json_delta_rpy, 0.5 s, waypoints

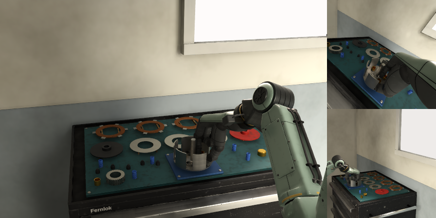R 518 -15 39, 12 23 -97, 98 10 14, 10, tips 20 36 148, 21 77 149, 8 52 83, -13 48 75. Base. Camera -142 362 476, 87 -34 -37, -37 -93 0

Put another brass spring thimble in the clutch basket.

{"arm": {"position": {"x": -0.6, "y": 1.0, "z": 21.3}, "rotation": {"roll": 0.1, "pitch": 0.5, "yaw": 0.1}, "grip": 0.00, "thumb": {"thumb_x": 0.9, "thumb_y": 16.4, "thumb_z": -4.0}, "index": {"index_x": 2.1, "index_y": -14.7, "index_z": -3.8}, "middle": {"middle_x": 0.1, "middle_y": 1.4, "middle_z": -4.9}, "ring": {"ring_x": 0.0, "ring_y": 1.0, "ring_z": -4.0}}}
